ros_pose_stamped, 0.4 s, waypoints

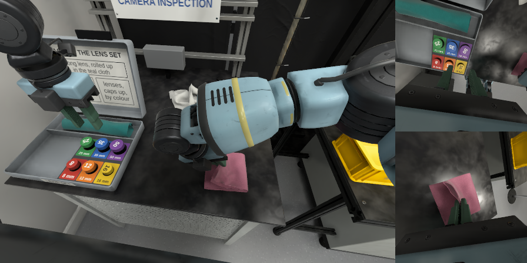R 444 -22 51, 21 -53 -82, -6 -85 53, 3. L 430 306 184, 1 0 -100, 0 -100 0, 38. Base. Head 8 50. Camera 204 11 467, 64 9 -77, 14 -99 0
right_pose: {position: {x: 0.4438, y: -0.0222, z: 0.0511}, orientation: {x: 0.955, y: 0.002, z: 0.108, w: 0.278}}
right_gripper: {position: 0.0027}
left_pose: {position: {x: 0.4302, y: 0.3060, z: 0.1839}, orientation: {x: 1.000, y: 0.002, z: 0.005, w: 0.002}}
left_gripper: {position: 0.0381}
base: {forward: 0.0000, left: 0.0000, turn_left: 0.000}
head: {pan: 0.140, tilt: 0.872}

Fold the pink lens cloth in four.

right_pose: {position: {x: 0.4434, y: -0.0137, z: 0.0439}, orientation: {x: 0.947, y: 0.005, z: 0.107, w: 0.302}}
right_gripper: {position: 0.0028}
base: {forward: 0.0000, left: 0.0002, turn_left: 0.000}
